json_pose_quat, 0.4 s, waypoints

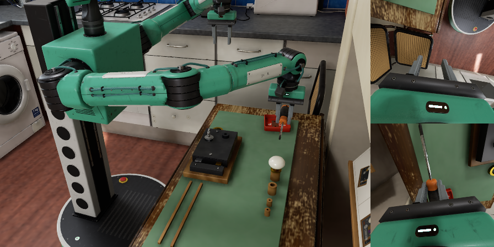R 722 39 872, -1 0 -100, -100 -2 1, 25. L 419 367 1023, 1 0 -100, -100 -5 -1, 50. Base. Camera 786 -1013 1469, -32 80 -51, 94 35 -5
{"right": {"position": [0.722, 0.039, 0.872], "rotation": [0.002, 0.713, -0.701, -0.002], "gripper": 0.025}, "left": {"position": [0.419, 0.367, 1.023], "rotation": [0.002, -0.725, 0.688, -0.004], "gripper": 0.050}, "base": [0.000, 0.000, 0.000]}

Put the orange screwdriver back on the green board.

{"right": {"position": [0.732, 0.039, 0.813], "rotation": [-0.002, 0.701, -0.713, -0.003], "gripper": 0.000}, "left": {"position": [0.418, 0.367, 1.023]}}
